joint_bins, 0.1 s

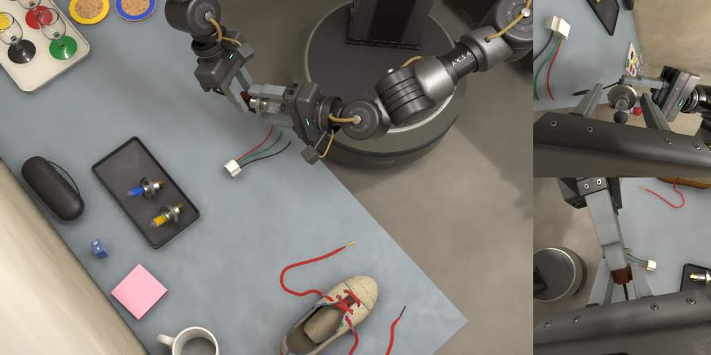R joints -39 123 22 113 -25 18 73, 523 -357 143, 32 45 -83, 92 -34 16, 30. L joints 82 -20 -89 38 -32 39 139, 534 -327 148, -25 -90 -37, -27 -30 91, 64. Torso joints 666. Camera 1115 -280 1327, -35 -2 -94, -9 100 1

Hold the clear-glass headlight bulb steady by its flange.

128 128 128 128 128 128 128 37 128 128 128 127 128 129 128 72 128
